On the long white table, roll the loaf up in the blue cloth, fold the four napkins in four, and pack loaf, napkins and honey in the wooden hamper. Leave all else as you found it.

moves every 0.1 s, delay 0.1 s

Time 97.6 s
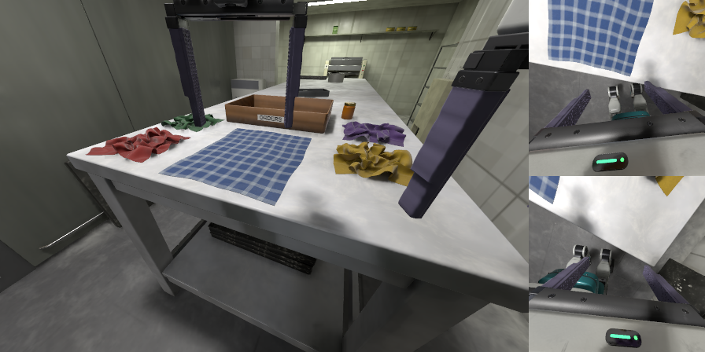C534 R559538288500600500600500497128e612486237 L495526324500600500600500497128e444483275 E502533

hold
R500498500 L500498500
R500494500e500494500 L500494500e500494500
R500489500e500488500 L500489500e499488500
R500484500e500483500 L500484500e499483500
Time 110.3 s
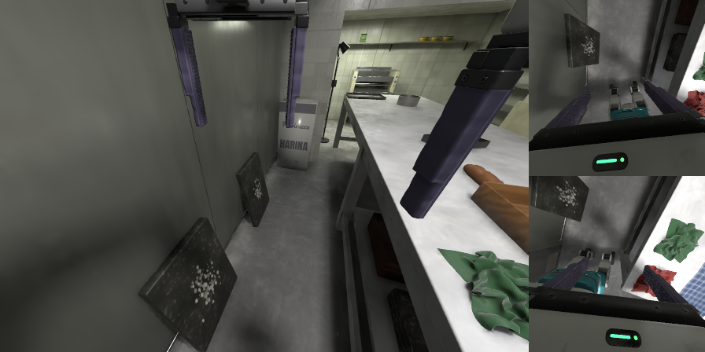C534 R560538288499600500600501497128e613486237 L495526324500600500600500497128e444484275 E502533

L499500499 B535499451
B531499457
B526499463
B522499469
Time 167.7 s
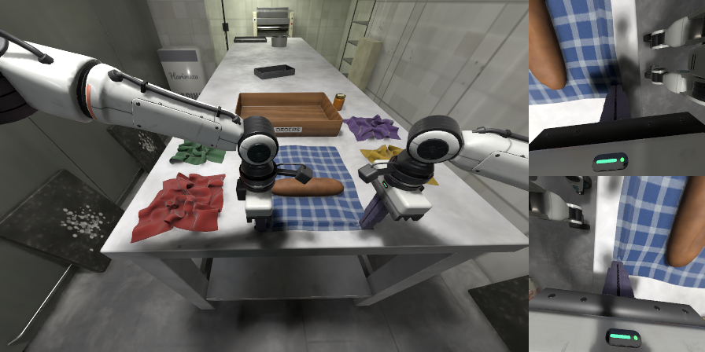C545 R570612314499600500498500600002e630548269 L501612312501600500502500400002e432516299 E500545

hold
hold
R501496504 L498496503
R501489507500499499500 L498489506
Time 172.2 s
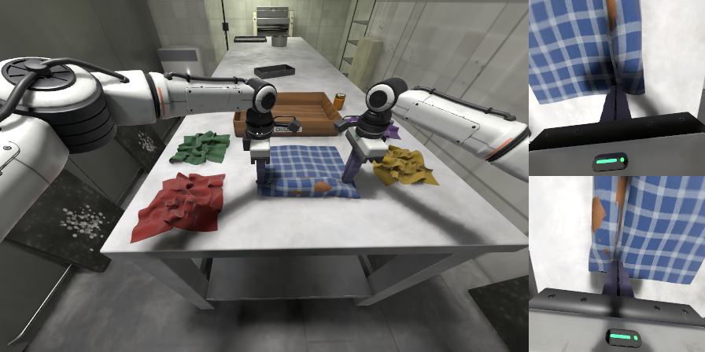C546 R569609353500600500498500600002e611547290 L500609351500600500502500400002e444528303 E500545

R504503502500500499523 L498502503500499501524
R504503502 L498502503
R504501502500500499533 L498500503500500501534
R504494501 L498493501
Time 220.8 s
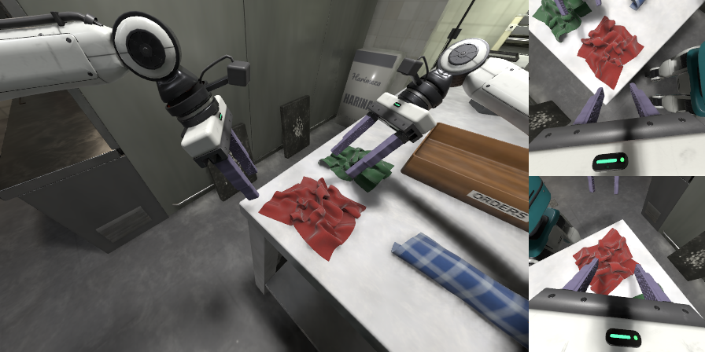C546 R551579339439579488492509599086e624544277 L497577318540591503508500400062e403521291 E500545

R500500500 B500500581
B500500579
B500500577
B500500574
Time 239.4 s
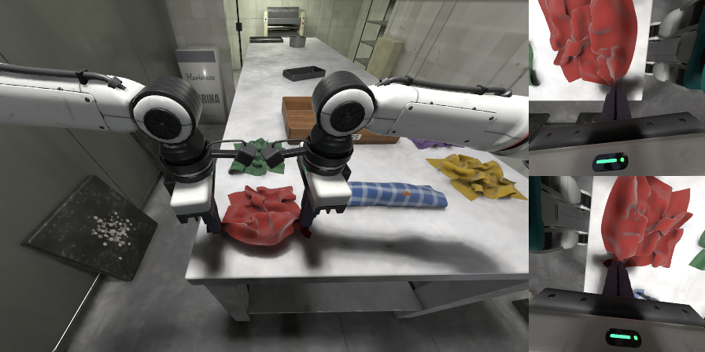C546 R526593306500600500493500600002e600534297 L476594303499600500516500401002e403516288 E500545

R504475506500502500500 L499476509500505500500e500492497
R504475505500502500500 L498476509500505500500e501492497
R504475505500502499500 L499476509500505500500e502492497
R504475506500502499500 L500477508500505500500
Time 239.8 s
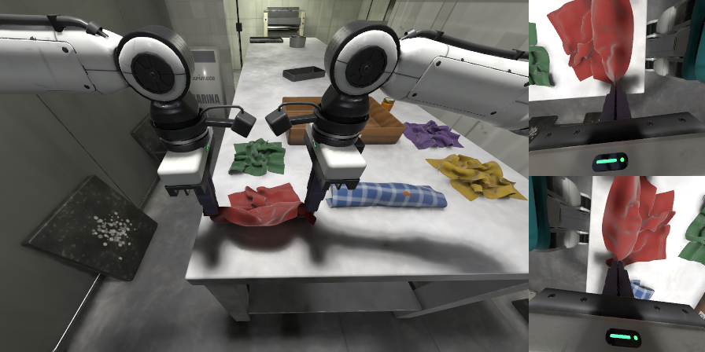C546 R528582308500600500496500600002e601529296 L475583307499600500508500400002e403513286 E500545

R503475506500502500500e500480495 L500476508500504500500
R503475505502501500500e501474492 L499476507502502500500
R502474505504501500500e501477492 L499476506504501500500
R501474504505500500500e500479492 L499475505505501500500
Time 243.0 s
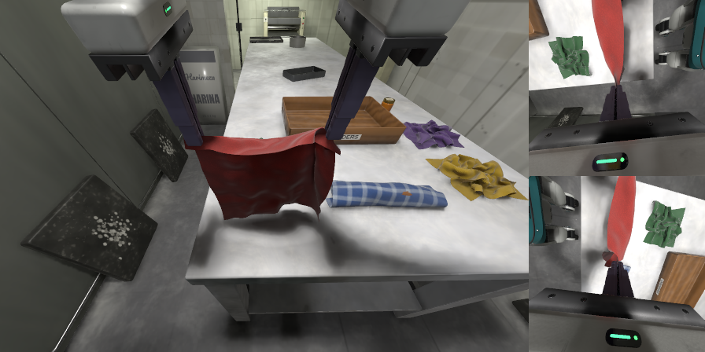C546 R531544316500599517498483599002e599501284 L475546315499599517502517401002e406498279 E500545

hold
hold
hold
hold
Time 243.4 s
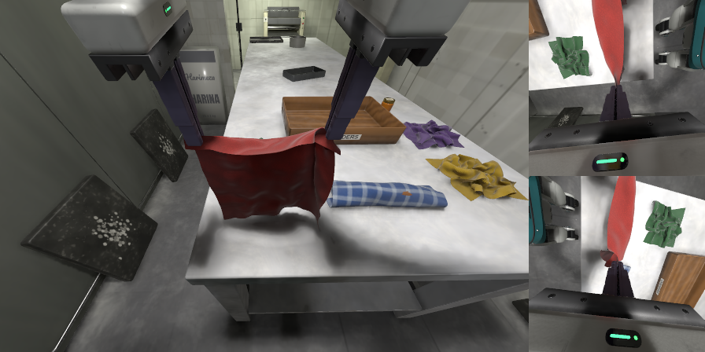C546 R531544316500599517498483599002e599501284 L475546315499599517502517401002e406498279 E500545

hold
hold
hold
hold
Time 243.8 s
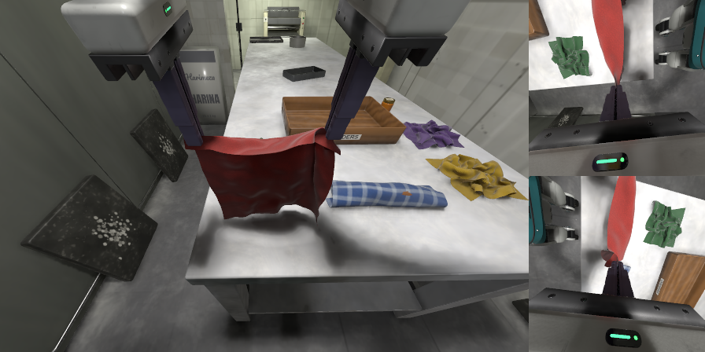C546 R531544316500599517498483599002e599501284 L475546315499599517502517401002e406498279 E500545

hold
hold
hold
hold
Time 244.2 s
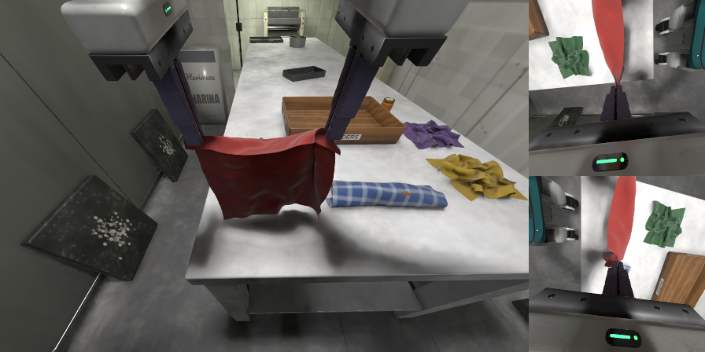C546 R531544316500599517498483599002e599501284 L475546315499599517502517401002e406498279 E500545

R502499500 L498499500
R504499500 L496499500
R505499500 L495498499
R505499499500501500500 L495498499
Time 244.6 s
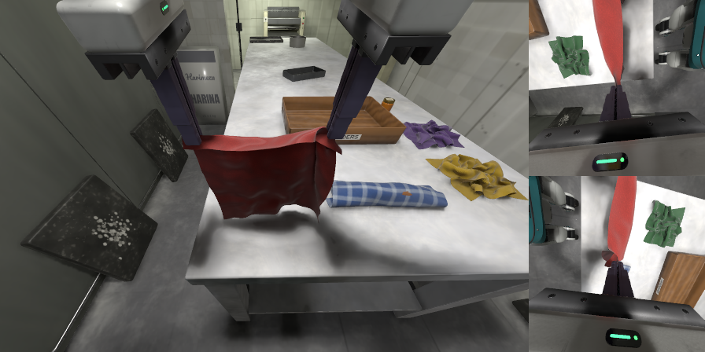C546 R531543316500599517498483599002e600501284 L474546315499599517502517401002e406499279 E500545

R505499499 L495499500501501500500
R504499500 L495499500
R503499500
hold
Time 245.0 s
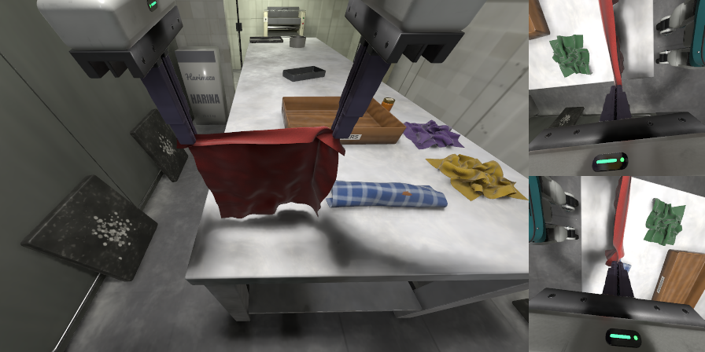C546 R533543316500599517499483599002e601501283 L472545315500598518502518402002e404499278 E500545

hold
hold
hold
hold
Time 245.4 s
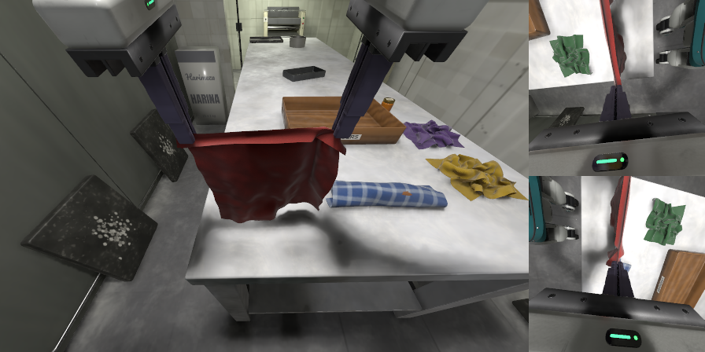C546 R533543316500599517499483599002e602501283 L472545315500598518502518402002e404499278 E500545

hold
hold
hold
hold
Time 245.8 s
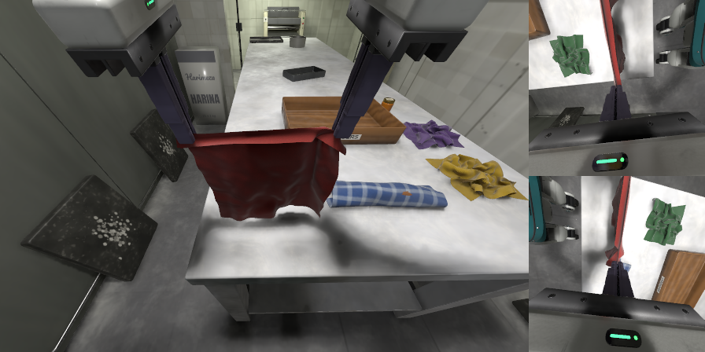C546 R533543316500599517499483599002e602501283 L472545315500598518502518402002e404499278 E500545

hold
hold
hold
hold
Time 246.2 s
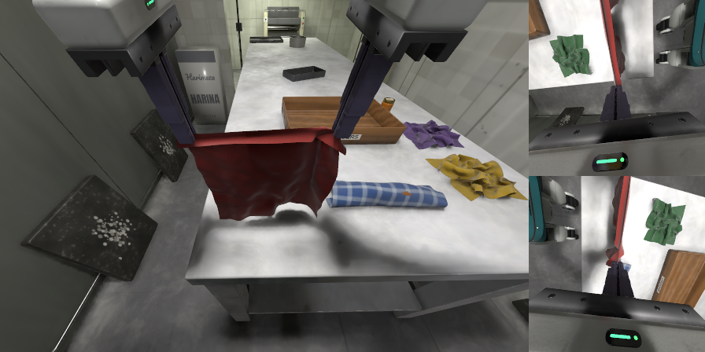C546 R533543316500599517499483599002e602501283 L472545315500598518502518402002e404499278 E500545

hold
hold
hold
hold
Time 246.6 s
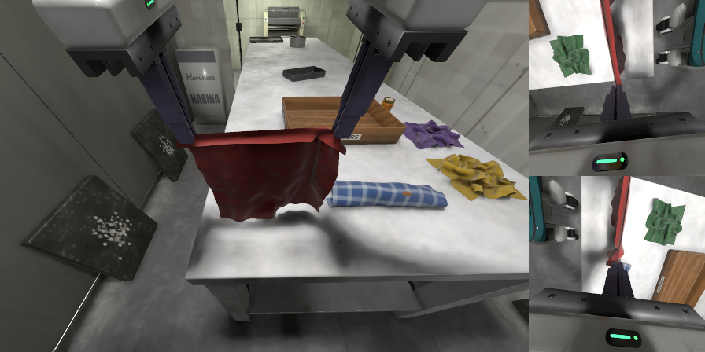C546 R533543316500599517499483599002e602501283 L472545315500598518502518402002e404499278 E500545

hold
hold
hold
hold
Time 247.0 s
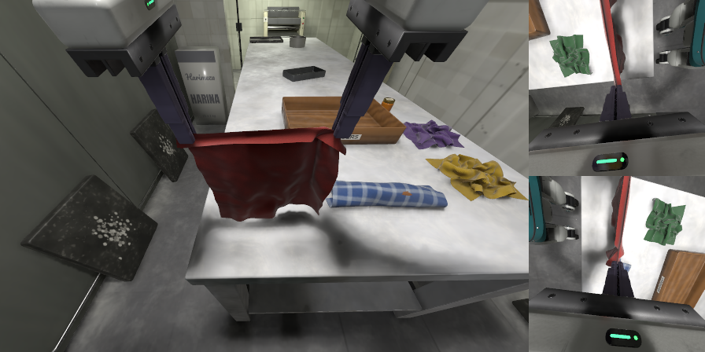C546 R533543316500599517499483599002e602501283 L472545315500598518502518402002e404499278 E500545

hold
hold
R500503492 L498500492
R498506484 L498499483
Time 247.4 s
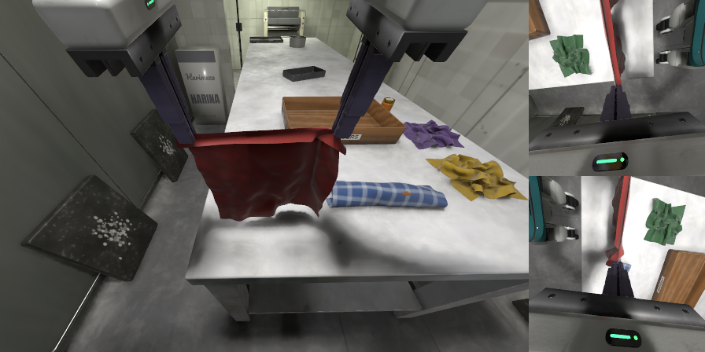C546 R533543316500599517499483599002e602501283 L472545315500598518502518402002e404499278 E500545

R498506480 L498499480
R498505480500500500500 L498499480
R497506481 L499499481499499501500
R497506481e502496495 L499499481e497495493
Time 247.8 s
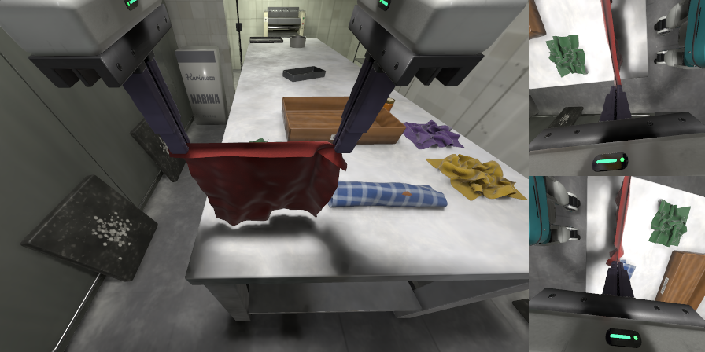C546 R533545308500598518499482598002e603501282 L471545307500598518502518402002e401498275 E500545

R499506481 L500500481499500500500e496495492
R500507481500500500500 L500501480
R500507481 L500501481
R500507482 L500501482
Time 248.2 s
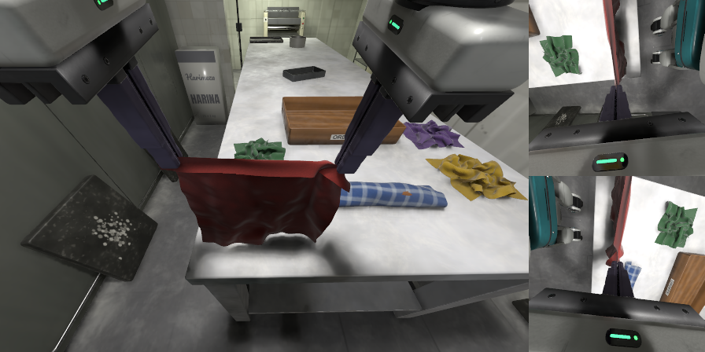C546 R532548300500598518498482598002e605500280 L471545299499598517502518402002e400497272 E500545

R500507482 L500502482
R500508484 L500504484
R500512494 L500509494
R500516504 L500515504
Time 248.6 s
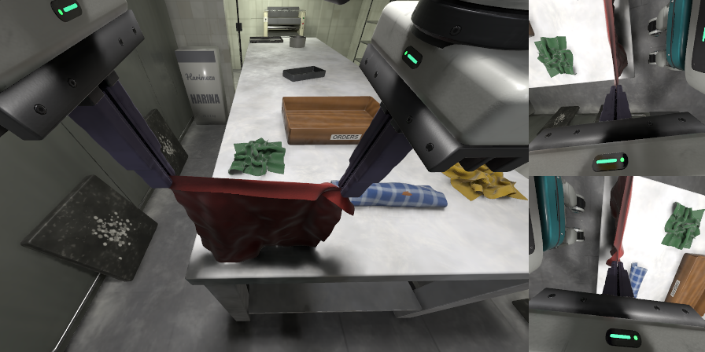C546 R532552292500598518498482598002e606500279 L471546291499598518502518402002e399496270 E500545

R500517511 L500517511
R500515513 L500515514e499505504
R500514514 L500514514
R500514514 L500514514
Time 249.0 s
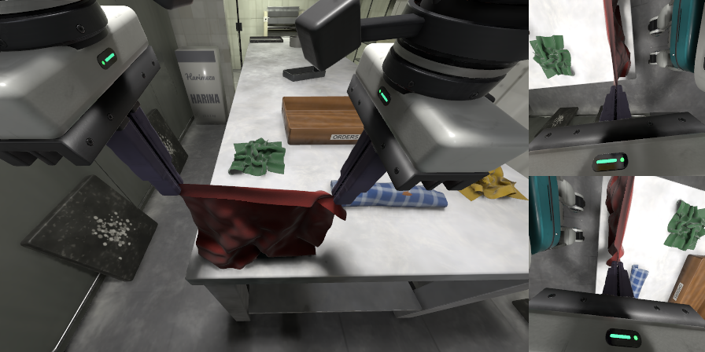C546 R532559295500599517498483599002e606503281 L471553294499599517502517401002e398499272 E500545

R500514515e500505503 L500514515
R500514515 L499514515
R500513515 L499513514
R500513515 L500513515
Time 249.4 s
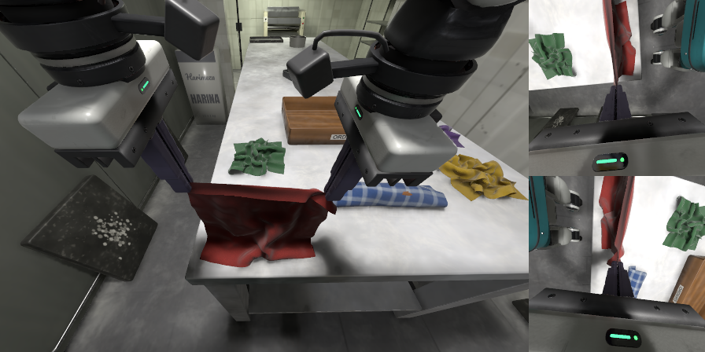C546 R532565302500599517498483599002e606506283 L471559301499599517502517401002e398502275 E500545

R500513515 L500513515
R500513515 L500513515
R500513515 L500513515
R500513515 L500513515
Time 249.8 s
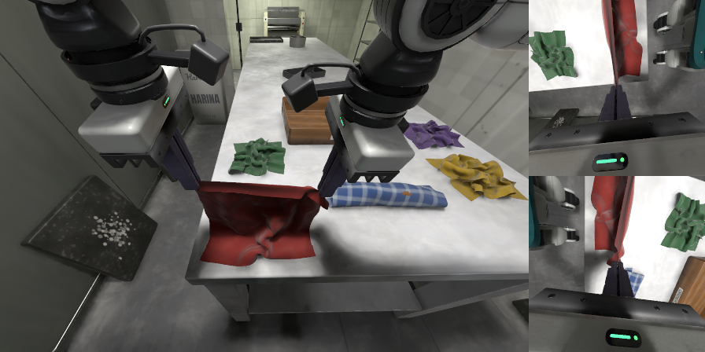C546 R532571308500599517498483599002e606510286 L471565307499599517502517401002e399505278 E500545

R500513515 L499513515
R500513515 L499513515
R500513515 L500513515e502504504
R500513515 L500513515
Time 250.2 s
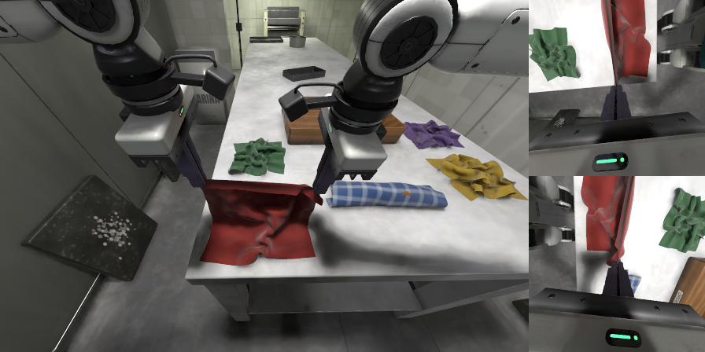C546 R532577315500599517498483599002e605514288 L471571314499599517502517401002e399509281 E500545

R500513515 L500512515
R500513515 L500513515
R500513515e497504504 L500513515
R500513515 L499513515
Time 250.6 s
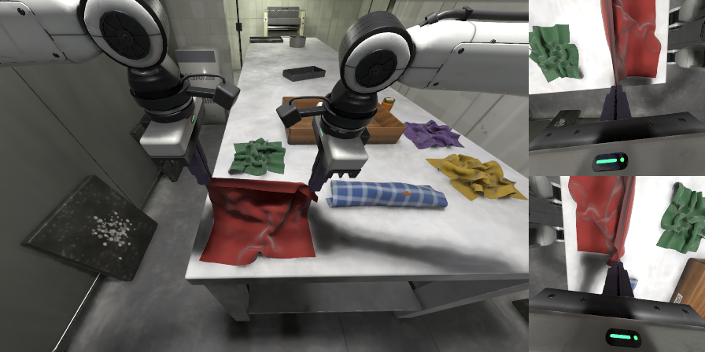C546 R531582322500599517499483599002e604517290 L471576321499599517502517401002e401511284 E500545

R500513515 L500513515
R500513515 L500513515
R500513515 L500513515
R500513515 L499513515
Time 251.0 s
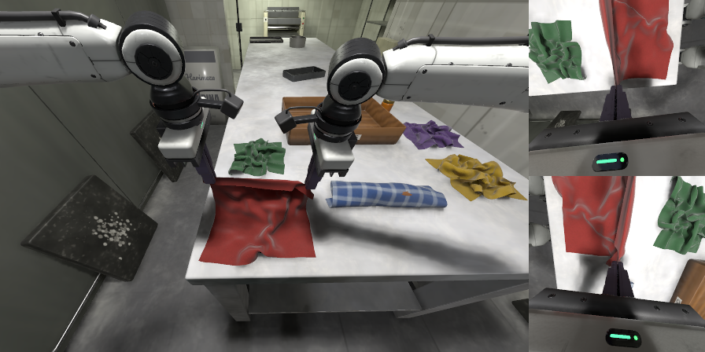C546 R531589328500599517499483599002e603520292 L470583327499599517502517401002e402515286 E500545

R500513515 L499513515
R500513515 L500513515
R500513515 L500513515
R500513515 L500513515
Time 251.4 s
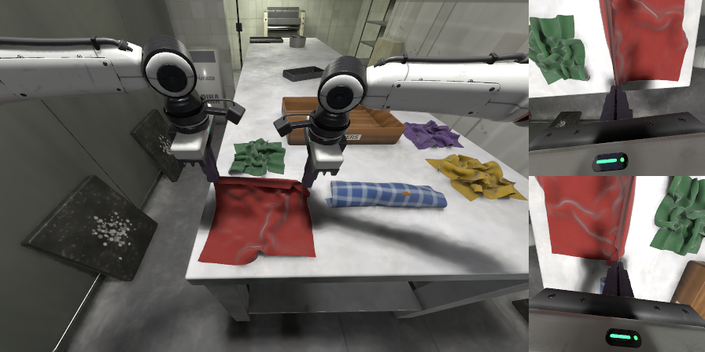C546 R531594335500599517499483599002e601524294 L470588334499599517502517401002e404518289 E500545

R500513515 L500513515
R500513515 L499513515e505504504
R500513515 L500513516
R501513515e493503504 L500512515
